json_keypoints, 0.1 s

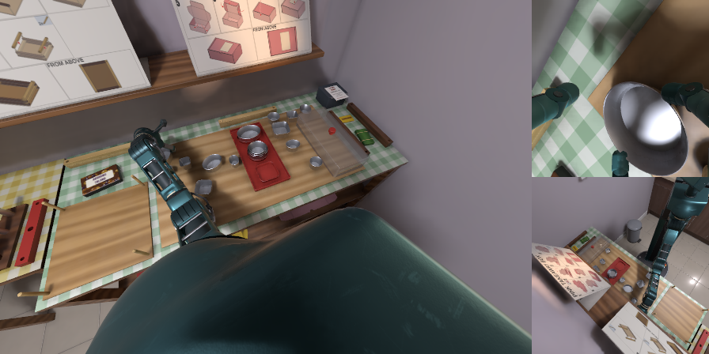R 765 -41 57, 49 -10 -87, -85 17 -50, 88, tips 0 -52 153, 45 26 153, -45 26 152. Base. Head -42 59. Camera 80 -46 651, 38 -35 -85, -68 -74 0
{"arm": {"points": [706.4, -29.6, 161.4, 810.9, -50.5, 84.2, 719.2, -31.8, 30.5], "thumb": [0.0, -52.4, 152.8], "index": [45.0, 26.0, 152.6], "middle": [-45.3, 26.2, 152.3]}, "base": [0.0, 0.0, 0.000], "head": [-0.741, 1.025]}

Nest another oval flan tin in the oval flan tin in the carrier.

{"arm": {"points": [705.3, -32.0, 169.3, 801.9, -52.2, 87.6, 725.7, -36.0, 42.9], "thumb": [0.0, -47.7, 152.0], "index": [30.4, 17.8, 150.7], "middle": [-30.7, 18.0, 150.5]}, "base": [-0.1, 0.0, 0.000]}
